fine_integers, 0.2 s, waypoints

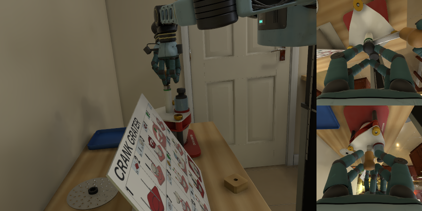R 459 -171 269, 1 53 -85, -100 2 0, 23, tips 19 -20 131, 19 20 131, -19 20 131, -19 -20 131. L 444 -59 258, 0 0 -100, -34 -94 0, 21, tips 18 17 131, 19 -20 131, -19 -6 127, -19 6 126. Base. Camera 485 810 414, 2 -96 -27, -99 1 -10
45934,-17061,26937,-18857,19217,5391,2320,1857,-1967,13125,1857,1973,13116,-1857,1998,13104,-1857,-2038,13114,44375,-5924,25798,-30910,5437,61,2060,1786,1712,13097,1857,-1968,13083,-1857,-566,12660,-1857,642,12649,0,0,0

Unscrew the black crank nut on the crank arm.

45960,-17000,26965,-18850,19215,5415,2342,1857,-1990,13131,1857,2042,13103,-1857,151,12341,-1857,-274,12433,44363,-7058,25834,-30912,-5325,-43,568,1815,231,12527,1857,-34,12320,-1857,70,12320,-1857,13,12311,4,10,2
